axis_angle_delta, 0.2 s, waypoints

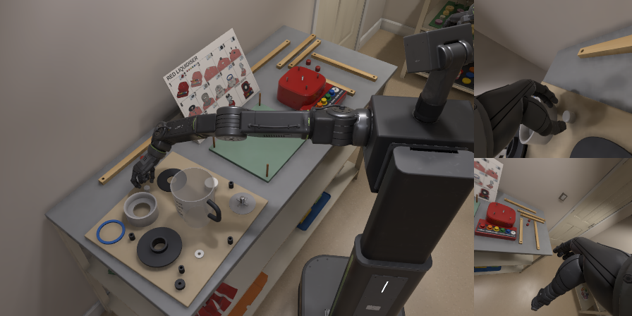R 449 -153 1286, 0 0 -100, 94 35 0, 81, tips 13 -10 103, 18 89 104, 3 90 105, -11 90 102, -24 88 86. L 66 836 897, -25 -2 -97, 60 -79 -13, 34, tips 13 -16 105, 20 -62 105, 5 -63 105, -8 -34 56, -18 -33 50. Base. Camera -821 391 2051, 67 9 -74, 11 -99 -1

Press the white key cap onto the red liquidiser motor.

right position: 0.0 -0.1 0.0; rotation: 0.92 0.21 -0.32 0.4; thumb: 0.0 0.0 0.0; index: 0.0 0.0 0.0; ring: 0.0 0.0 0.0
left position: 0.0 0.0 -0.3; rotation: 0.79 0.61 0.07 0.2; thumb: 0.0 0.0 0.0; index: 0.0 0.0 0.0; middle: 0.0 0.0 0.0; ring: 0.0 0.0 -0.1; little: 0.0 0.0 -0.1
base: 0.0 0.0 -0.1
